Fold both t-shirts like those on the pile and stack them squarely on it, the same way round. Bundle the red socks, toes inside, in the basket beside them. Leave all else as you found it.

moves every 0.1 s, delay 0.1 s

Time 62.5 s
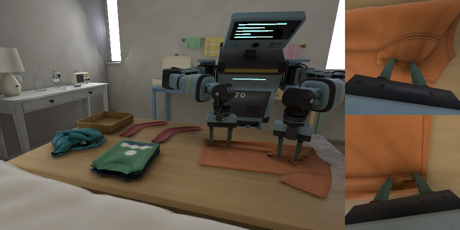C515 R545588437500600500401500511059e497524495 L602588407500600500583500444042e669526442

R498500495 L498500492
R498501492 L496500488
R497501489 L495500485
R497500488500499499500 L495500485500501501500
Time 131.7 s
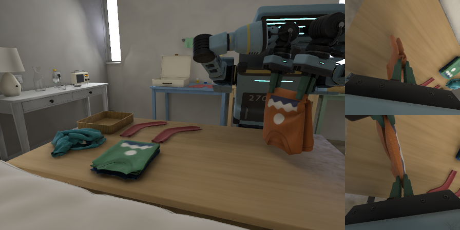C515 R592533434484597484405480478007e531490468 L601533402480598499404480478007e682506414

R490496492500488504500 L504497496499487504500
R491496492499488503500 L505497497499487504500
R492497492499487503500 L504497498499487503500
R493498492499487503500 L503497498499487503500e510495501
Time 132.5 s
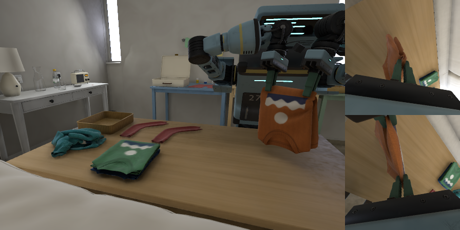C515 R585530427482595474422470444007e527492470 L604530400474595486422470445007e690504414

R494498491498487502500 L503498500498487501500
R494497491497487502500 L503498500498487501500
R494498490497487502500 L503498500498487502500
R494498490498487502500 L503498501498487502500
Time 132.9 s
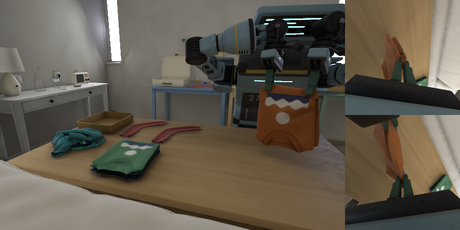C515 R582529423485593467436466431007e523493472 L605529400475594478435467431007e691503414

R495498490498488501500 L503498501497488501500
R495499490498488501500 L503499502497487501500
R495499489498487502500 L502499502498487502500
R495499489498487502500 L502499502498487502500
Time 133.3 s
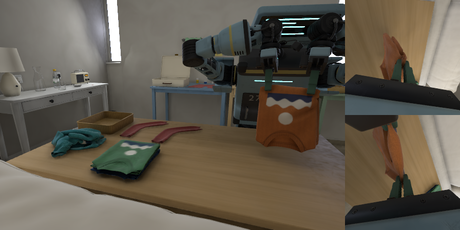C515 R580528418490592462451462422007e520495474 L607529401477593470451462422007e692501415

R496499489497487502500 L502499502498487502500e500493502
R496499491498488501500 L502499503498489501500
R497499492498490501500 L502499503498491501500
R498500494499493501500 L501500502499493501500
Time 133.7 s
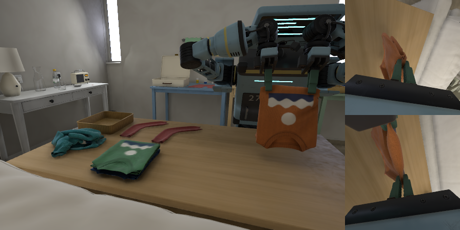C515 R578528413496590457468458415007e517498475 L608528402481591463467458415007e692498416

R499500496499496501500 L501500501500495501500
R499500498499498500500
L500500500
hold
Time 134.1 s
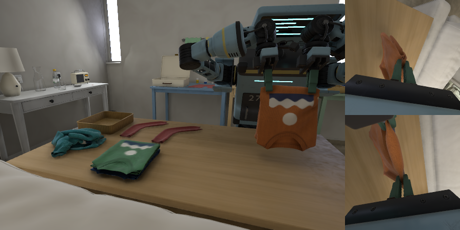C515 R577528412497590456472457414007e517498475 L608528402482591462471458414007e691498416

hold
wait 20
B500497500
B500494500
B500492500
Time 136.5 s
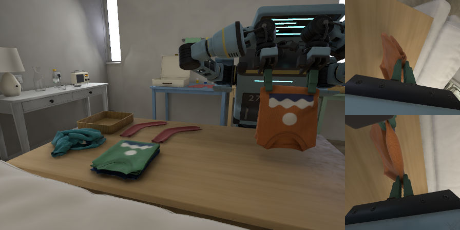C515 R577528412497590456472457414007e516498476 L607528402482591462471458414007e690498416

B501489500
B501487500
B500484500
B500482500
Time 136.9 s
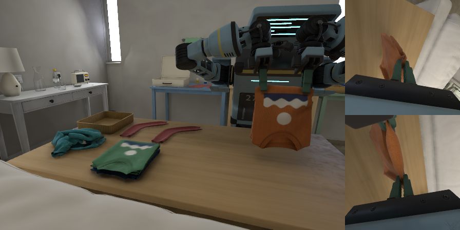C515 R573528413497590456472457414007e512498476 L603528403482591462471458414007e687498417

R500499501 B501479500
Re500497501 B501477500
B501475500
B501473501
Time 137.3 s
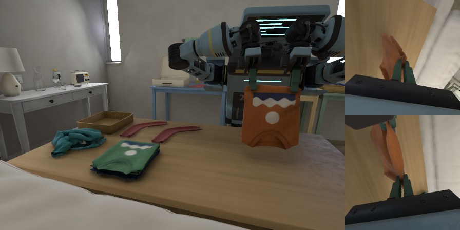C515 R564528416497590456472457414007e504498479 L595528406482591462471458414007e678498420

B501471501
B501469500
B501468500
B501467500
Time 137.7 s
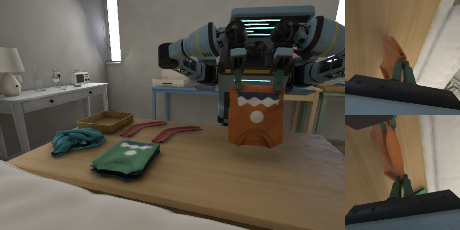C515 R552528419497590456472457414007e491498483 L583528409482591462471458414007e666498423

B501465500
B502463500
B502463500
B501462500
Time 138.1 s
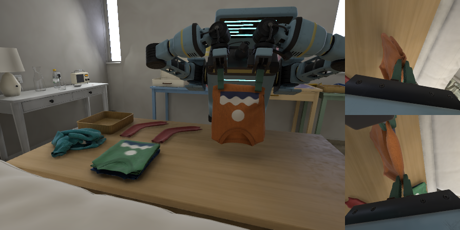C515 R535528424497590456472457414007e473498488 L566528414482591462471458414007e647498428

B501461501
B501461501
B501461500
B502460500
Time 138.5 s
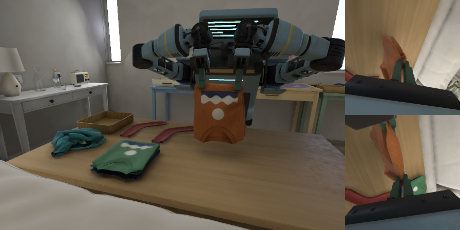C515 R521528428497590456472457414007e460498491 L552528418482591462472458414007e635498432

B502460500
B501461500
B501462500
B501462501
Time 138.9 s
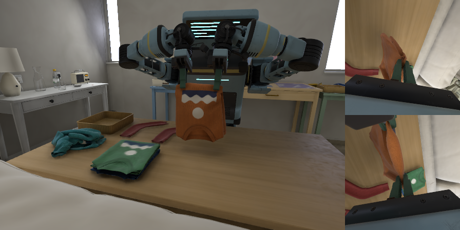C515 R502528434497590456472457414007e440498497 L533528423482591462472458414007e614498438

B502462501
B502464500
B501465500
B501466500
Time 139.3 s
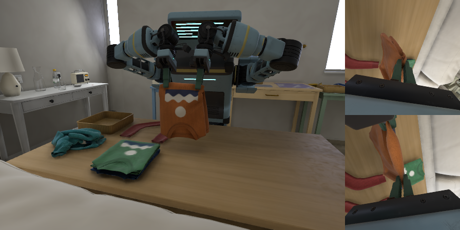C515 R488528437497590456472457414007e428498500 L519528427482591462472458414007e603498441

B501468500
B501469500
B501471500
B501473500
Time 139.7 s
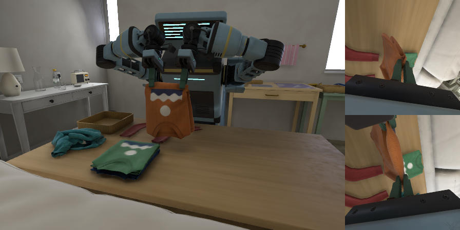C515 R475528441497590456472457414007e414498504 L505528431482591462472458414007e589498445

B501475500
B501477501
B501480501
B500482500
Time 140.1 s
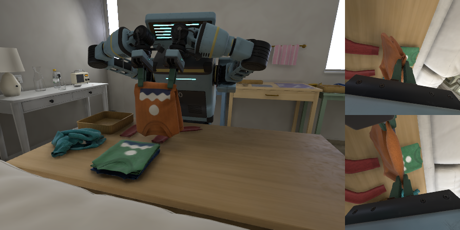C515 R463528445497590456472457414007e401498508 L494528435482591462472458414007e576498449

B500484500
B501487500
B501489500
B500492500
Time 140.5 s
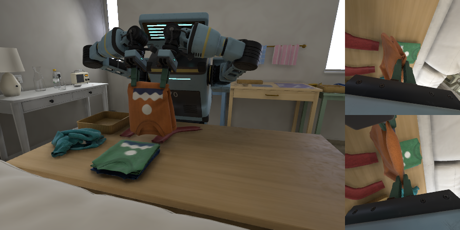C515 R457528447497590456472457414007e397498509 L488528436482591462472458414007e571498450

B500495500
hold
hold
hold
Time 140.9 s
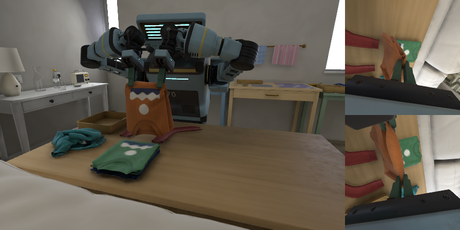C515 R455528447497590456472457414007e394498510 L486528437482591462472458414007e569498451

hold
hold
hold
hold
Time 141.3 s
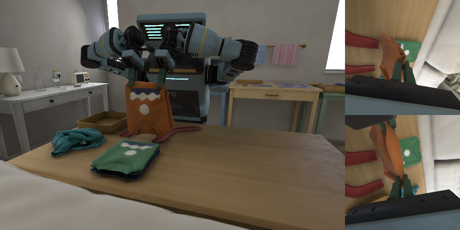C515 R455528447497590456472457414007e394498510 L486528437482591462472458414007e569498451

hold
hold
hold
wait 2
R499499496499500500500 L499499496499500500500
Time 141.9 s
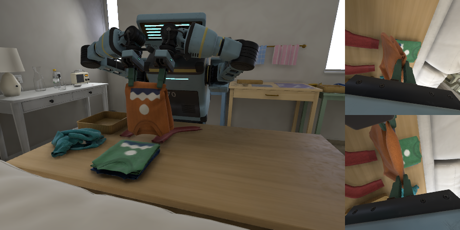C515 R455528447497590456472457414007e394498510 L486528437482591462472458414007e569498451

R497498491498500501500 L497498491498500501500
R496496486498500501500 L495497485497500501500
R495495481497500501500 L494496481497500501500
R494495479496500501500 L493496479496500502500
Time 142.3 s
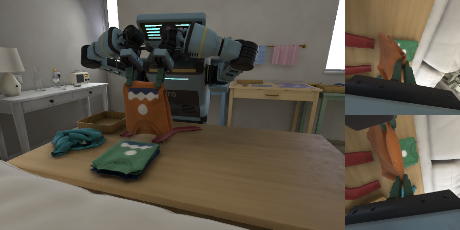C515 R453526441496588453473454416007e395498509 L484527431481589459472455415007e568498451

R494496479496500501500 L493496479496500502500
R494495479496500501500 L494497479496500501500
R494495479496500502500 L493497479496500501500
R494497479495500502500 L493497479496499502500
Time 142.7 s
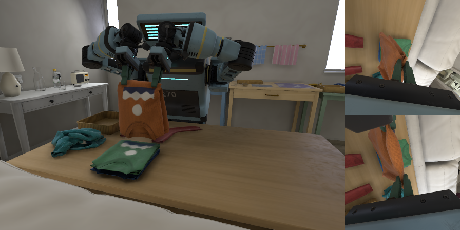C515 R450524432494586449473449418007e398498507 L481526422479586454473449418007e566499451

R494497479495500501500 L493497479495499502500
R493497479496500501500e504499498 L493498479495500502500e495498500
R493498480496500501500e504497498 L493498479496500502500
R494499480496500501500 L493498479496500502500
